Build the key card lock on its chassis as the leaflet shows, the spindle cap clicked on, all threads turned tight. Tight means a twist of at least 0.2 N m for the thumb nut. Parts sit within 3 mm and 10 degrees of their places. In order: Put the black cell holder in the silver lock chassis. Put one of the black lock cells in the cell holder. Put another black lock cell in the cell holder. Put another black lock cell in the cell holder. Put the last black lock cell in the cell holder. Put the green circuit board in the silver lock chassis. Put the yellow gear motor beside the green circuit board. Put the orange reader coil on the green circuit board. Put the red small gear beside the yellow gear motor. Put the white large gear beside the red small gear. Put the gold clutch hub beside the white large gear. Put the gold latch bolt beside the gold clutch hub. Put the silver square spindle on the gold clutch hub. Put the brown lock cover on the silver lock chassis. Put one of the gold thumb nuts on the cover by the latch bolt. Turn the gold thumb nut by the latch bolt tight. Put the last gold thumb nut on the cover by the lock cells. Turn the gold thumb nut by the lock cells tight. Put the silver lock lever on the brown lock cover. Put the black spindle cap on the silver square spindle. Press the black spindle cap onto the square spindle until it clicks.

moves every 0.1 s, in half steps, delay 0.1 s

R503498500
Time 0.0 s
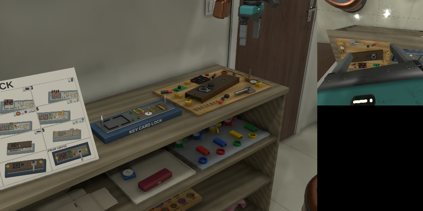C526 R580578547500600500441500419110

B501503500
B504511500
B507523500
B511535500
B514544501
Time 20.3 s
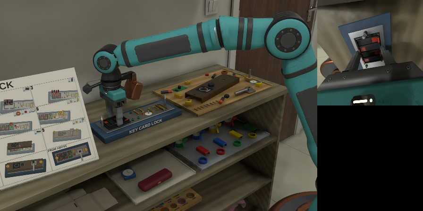C526 R454638509500600500441500581058

R503500500500500500510
R503500500500500500509
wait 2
R502496501
R502486501
R502474501
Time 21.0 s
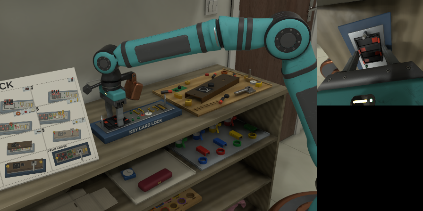C526 R454638509500600500441500581067

R504450501
R511432505
R525428520500496500500
R545442537500492500460
R571466562500488500460
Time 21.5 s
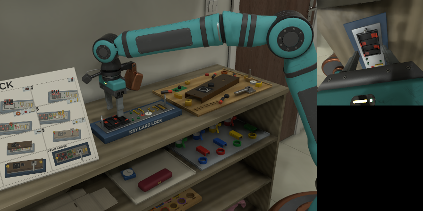C526 R456627510500600500441500580067

R592484580500484500467
R611492596500480500500
R617496600500478500500
R619496604500478500500
R619498604500478500500
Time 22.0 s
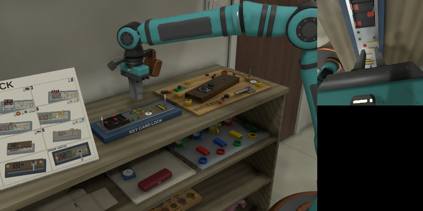C526 R476623529500600500430500572026

R621498606501478499500
R620498604501478499500
R619498606502478499500
R619496605503478500500
R620498606503478500500
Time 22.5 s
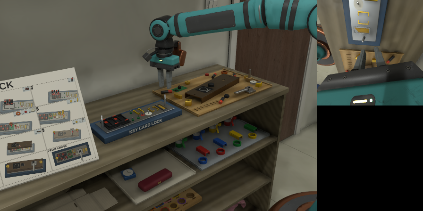C526 R504623553500600499419500558026

R620496605502478499500
R619498605502478499500
R619498605502480499500
R619498603502478499500
R619498605502478499500
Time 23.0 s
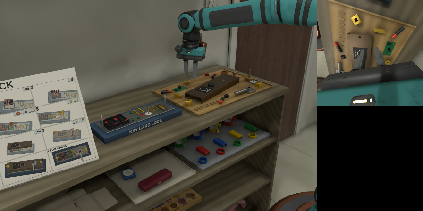C526 R531623577499600500410500543026

R618498605502478499500
R619498606501478497500
R620498604501478497500
R619500605501478497500
R617502603502480499500
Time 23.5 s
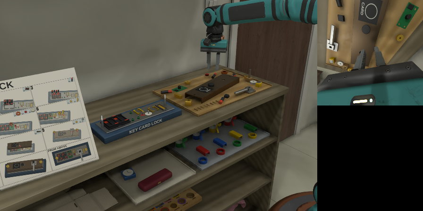C526 R558623601500600499404500526026

R612506601502480500500
R600518590502482500500
R584532575502484498500
R558542550502488498500
R536546530
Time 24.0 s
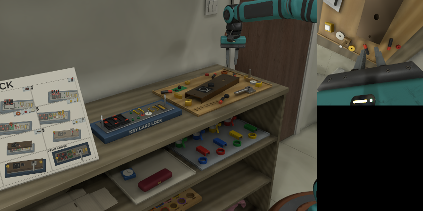C526 R583626623499600500401499512026

R517544512
R506538501
R500528498
R500520498
R500510498
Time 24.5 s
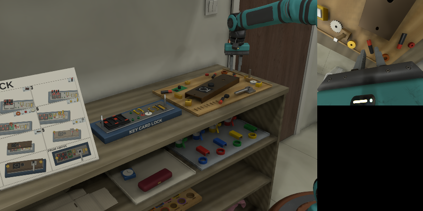C526 R587636627500600500400500509026

R500504498
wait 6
R500498496
hold
hold
R500496496
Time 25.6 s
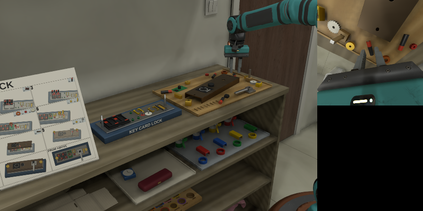C526 R587638627500600500400500509026

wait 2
R500502498500498500500
R500508500
R500516500
R500518498
R500518498
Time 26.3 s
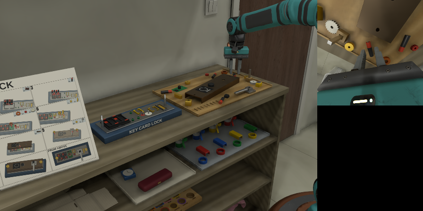C526 R587641627500600500400500508026

R502514498500500500497
R502508498
R502502496500500500477
hold
R500496498
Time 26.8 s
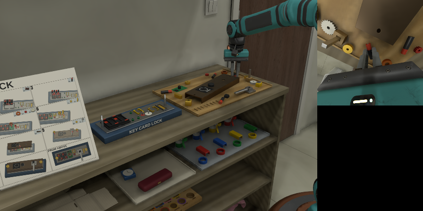C526 R587643627500600500400500508013

hold
hold
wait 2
R500490496
R500478496
R493454491500498500500
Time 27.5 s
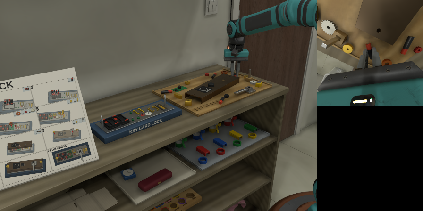C526 R587643627500600500400500508013

R482434481
R459420461500494500500
R436416440500490500500
R413426419500486500500
R398444406500484502500
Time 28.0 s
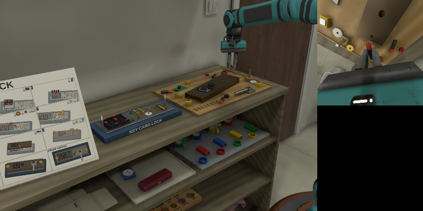C526 R580629621501600500400501504013

R388466398500484502500
R387484395500484502500
R383494396498482500500
R384496395498482502500
R385498395498482502500
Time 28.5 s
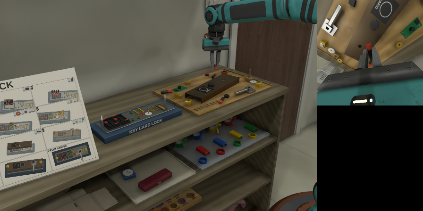C526 R555622599501600501400501491013

R386500394500482502500
R384500394500484502500
R383500394500484502500
R385500395498484502500
R385500395498482500500
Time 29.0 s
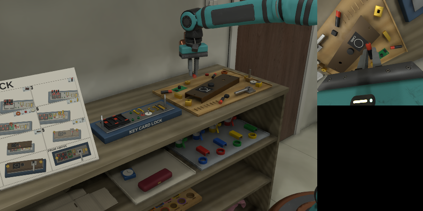C526 R528621575500600501403500477013

R385500396500482500500
R384498397499482502500
R385500395499482502500
R384498397497482501500
R384500395499484502500
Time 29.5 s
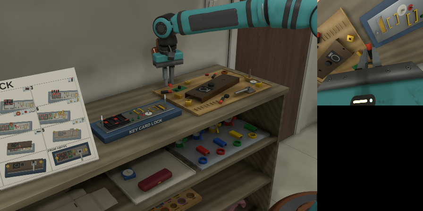C526 R502621551500600501407501464013

R385500397499484502500
R384500397499482502500
R385500398497482501500
R386504399497482501500
R392508402499484502500
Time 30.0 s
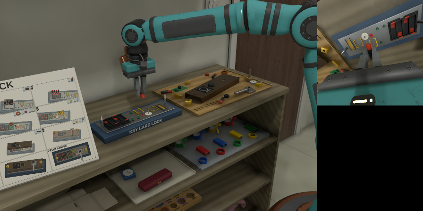C526 R475622527500600501413501451013

R404516415499486502500
R424524430499488502500
R449532454
R469534474499496502500
R488532489
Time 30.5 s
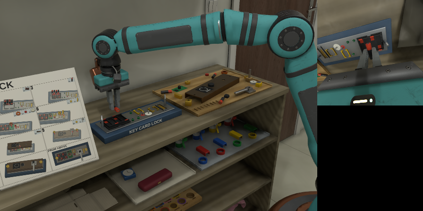C526 R454626509500600500419500442013

R497526498
R501520498500500500500
R502514501
hold
R502502501
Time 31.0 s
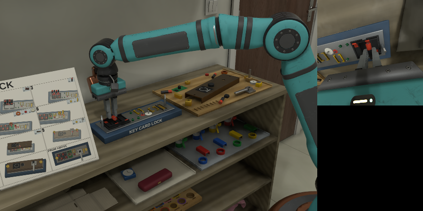C526 R452632507500600500419500441013

hold
R503498500
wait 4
R505498504
hold
hold
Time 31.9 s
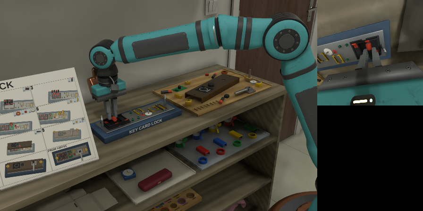C526 R452633507500600500419500441013

hold
R504498501
R503500502
R503502502
R503504502
R504504501
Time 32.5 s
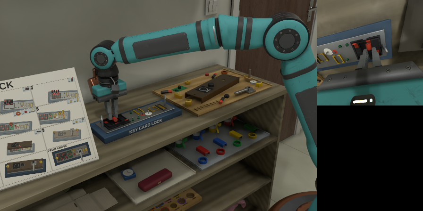C526 R453634508500600500419500441013

R503504500
R503504500
R502508501
R502510501
R502512501
